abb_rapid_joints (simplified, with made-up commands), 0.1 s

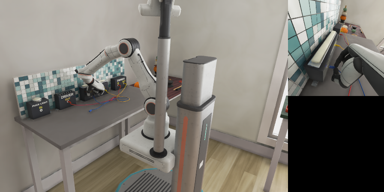R joints -6 26 99 -71 64 124, 717 -85 40, 40 -3 -92, -8 -100 0, 0, tips 23 53 155, 27 77 158, 9 64 89, -15 61 80, -31 59 72. Torso joints 327. Base. Camera -514 909 615, 55 -76 -35, -80 -60 2
MoveAbsJ [-6.1,25.7,99.0,-70.5,63.7,123.8], v10, fine, tool0;
g_MoveTo 0.0;
Set_thumb [22.6,53.3,155.5];
Set_index [26.9,76.5,157.6];
Set_middle [9.5,64.0,89.2];
Set_ring [-14.7,60.7,79.9];
Set_little [-31.1,59.0,72.2];
Set_torso [327.1];
Set_base [0.0,0.0,0.0];

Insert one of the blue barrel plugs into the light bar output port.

MoveAbsJ [-6.3,25.9,97.9,-70.2,64.4,122.8], v60, fine, tool0;
Set_thumb [25.4,61.2,151.9];
Set_index [28.1,68.6,153.4];
Set_middle [9.4,64.1,89.8];
Set_ring [-15.0,61.0,79.7];
Set_little [-30.3,59.0,72.0];
